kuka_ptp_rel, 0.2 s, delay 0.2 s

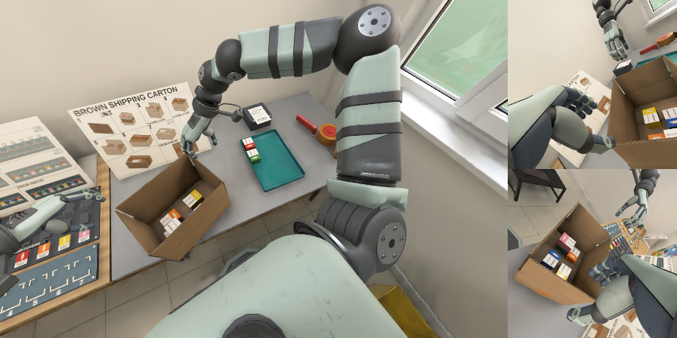R joints 132 32 53 101 32 -42 -97, 459 -81 261, 0 -7 -100, -7 99 -7, 58, tips 12 4 105, 18 74 105, 3 75 105, -10 75 102. L joints 137 89 56 128 40 -20 -75, 414 216 270, 6 -41 -91, -70 63 -34, 48, tips 12 -9 105, 17 -69 105, 4 -69 105, -10 -71 102. Torso joints 724. Base. Head -32 58. Camera 111 -35 663, 44 -28 -85, -54 -84 0

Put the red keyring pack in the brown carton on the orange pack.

R: PTP_REL {A1 -2.58, A2 3.02, A3 -4.80, A4 -4.55, A5 -2.08, A6 -0.55, A7 -5.51}
R: GRIP(58.0)
L: PTP_REL {A1 -0.02, A2 -0.07, A3 -0.01, A4 0.00, A5 -0.05, A6 0.03, A7 0.04}
L: GRIP(48.5)
